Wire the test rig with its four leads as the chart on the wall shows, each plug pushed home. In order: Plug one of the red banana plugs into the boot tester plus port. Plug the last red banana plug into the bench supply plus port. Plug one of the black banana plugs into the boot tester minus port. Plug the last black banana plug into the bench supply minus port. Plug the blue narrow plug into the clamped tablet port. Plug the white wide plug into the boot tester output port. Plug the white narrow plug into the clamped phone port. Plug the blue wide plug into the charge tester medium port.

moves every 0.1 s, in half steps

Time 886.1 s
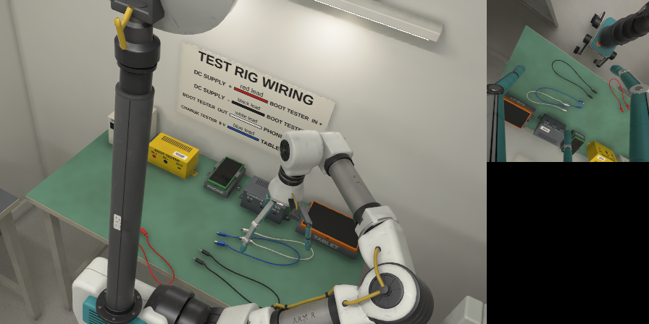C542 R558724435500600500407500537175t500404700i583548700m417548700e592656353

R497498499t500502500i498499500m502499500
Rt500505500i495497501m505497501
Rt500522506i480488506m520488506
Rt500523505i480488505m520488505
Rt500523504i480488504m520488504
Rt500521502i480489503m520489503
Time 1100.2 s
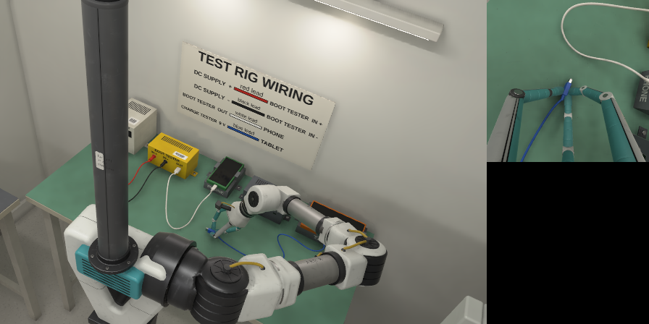C542 R526802492460589522549500587002t500485698i505501700m498502699e606709409

hold
hold
R497480499500502500500
R498462496498506501500
R500444496494518505500
R506436493489532510500
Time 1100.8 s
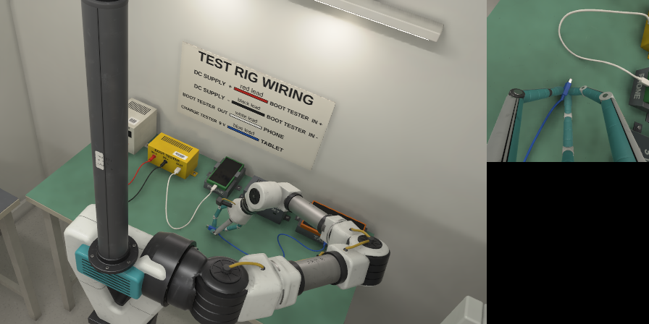C542 R526796491460589523553502585002t500485698i505501700m498502699e607707408

R508434489484548514500
R512438488481560516500e520464467
R514444487479566516500
R516452488479568516500
R518464487477568517500
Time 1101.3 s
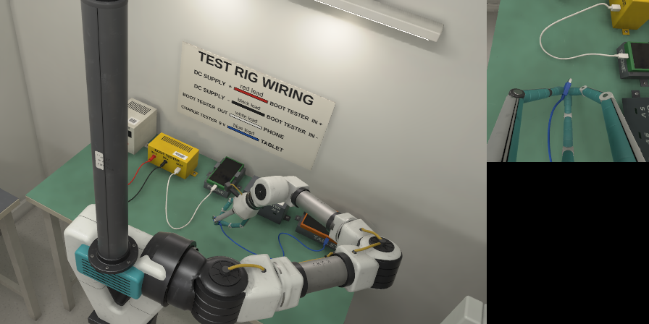C542 R529786490461588528581518556002t500485698i505501700m498502699e610700403

R520472486480568518500
R523476487483570521500
R524480485489570525500
R526482484493570528500
R525484482497570528500
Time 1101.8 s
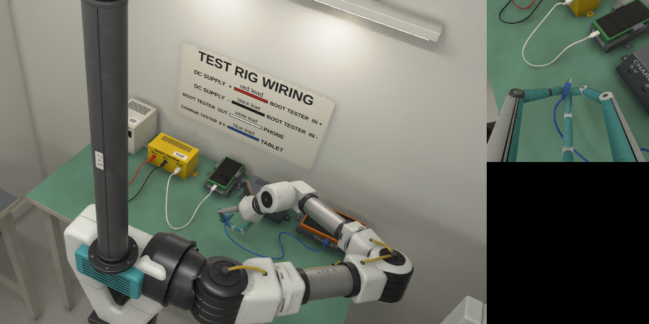C542 R534781488463585537593535512002t500485698i505501700m498502699e613699394

R523482483498570529500e514496432
R521482484499568527500e515490433
R520482486499562527500
R516484488499556522500
R513488490500546518500
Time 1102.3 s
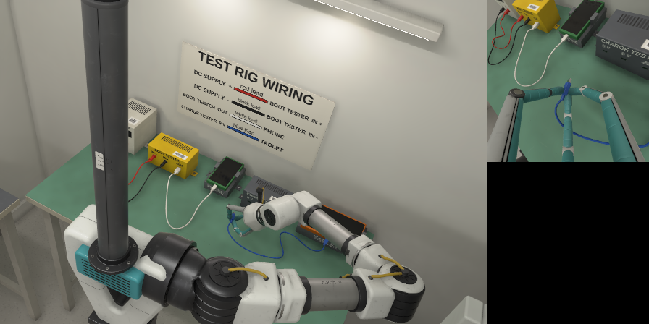C542 R539778486468579552582551474002t500485698i505501700m498502699e616697382

R509490491500534513500
R504492494500522509500
hold
hold
hold
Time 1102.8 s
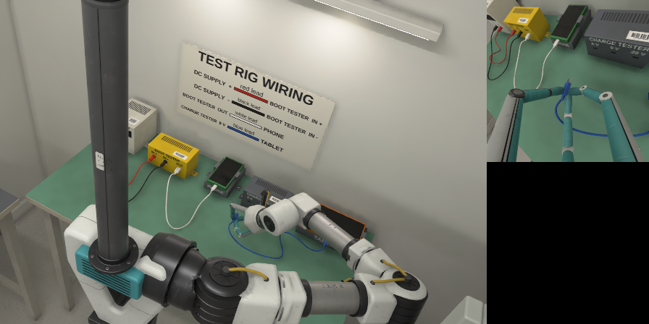C542 R541777485471578556575555464002t500485698i505501700m498502699e616698379

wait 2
R496498502
R500500509501504502500
R506504522503508507500
R513508538506514513500e501502502
R522510552509520520500e498506505
R528512560512524525500e499502507
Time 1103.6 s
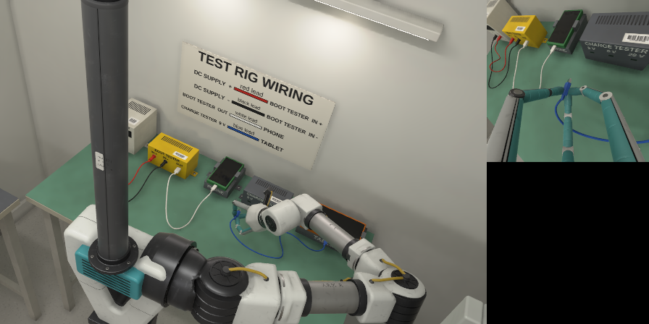C542 R543778490470575559570560461002t500485698i505501700m498502699e616698380

R531512563515526528500e499502507
R532514555516524530500e500492509
R528512546517520527500e500482513
R525508535515516524500e500468518
R521506526514512520500e497458528
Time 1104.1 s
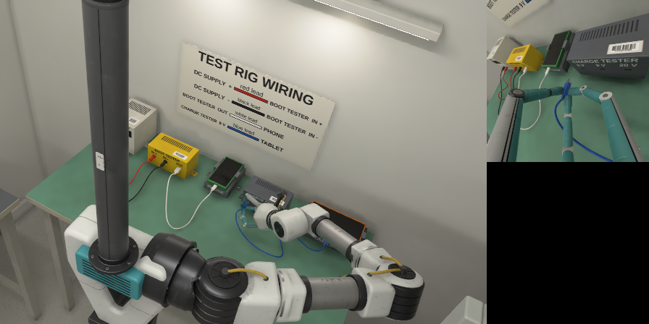C542 R549780502466562571551575458002t500485698i505501700m498502699e616696383

R517506518513510518500e498456529
R516506515516510519500e498472523
R516508510516508521500e498498505
R514512507518508525500e501528488
R514512502520504528500e503548472
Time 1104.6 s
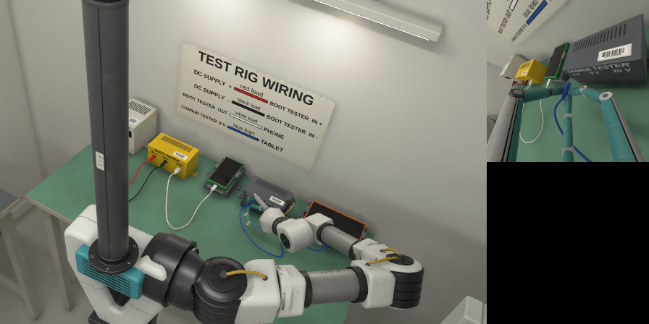C542 R553781506463550578538585463002t500485698i505501700m498502699e615693386

R518516496521502532500
R517516485521498532500
R513520472521496532500t500523491i465481479m532481481e497562464
R511520462523492531500t500520493i468483482m529483484e496558467
R507522453521490530500e494552474
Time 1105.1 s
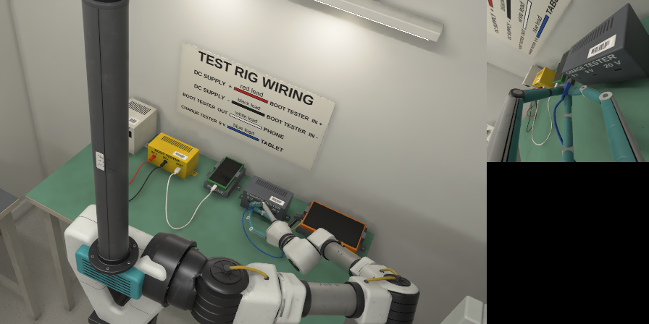C542 R555783504454529584518595477002t500486697i505501700m498502699e615705379

R502520448519486526500e494542483
R500518452515486524500e494534492
R497514455513486518500e495528494
R497510464509488515500
R496506473507492510500
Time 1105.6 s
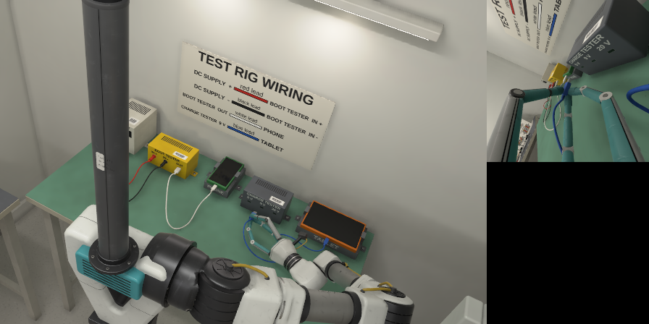C542 R555786495443513581505599488002t500486698i505501700m498502699e614711377

hold
R496500491
hold
hold
hold
R498498501
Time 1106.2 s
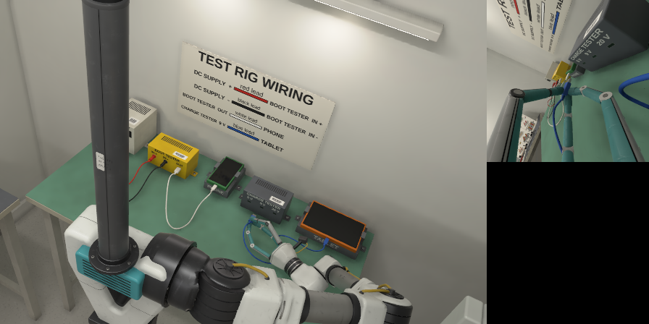C542 R555787493442510580503599489002t500486698i505501700m498502699e614712377

R500502504
R503504512
R507510519498498501500
R512516525
R515520533
